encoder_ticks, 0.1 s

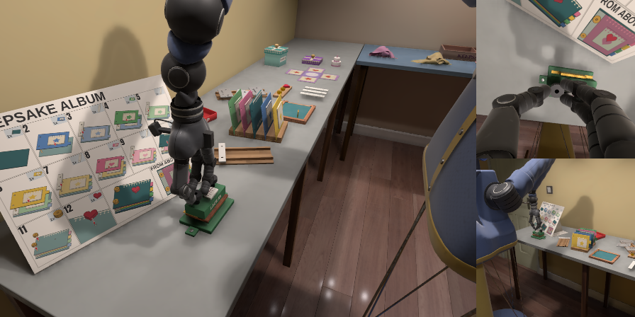R joints 123 -2 -131 113 -41 16 -75, 608 121 94, 0 -1 -100, 9 -100 1, 15, tips 0 -20 176, 15 17 177, -15 19 178. Torso joints 662. Base. Camera 303 552 509, 36 -77 -54, -90 -43 1
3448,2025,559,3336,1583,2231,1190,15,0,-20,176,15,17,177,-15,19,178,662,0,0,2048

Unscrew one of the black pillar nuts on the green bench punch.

3474,2006,529,3343,1630,2237,911,1,0,-7,171,15,9,174,-15,7,174,660,0,0,2048
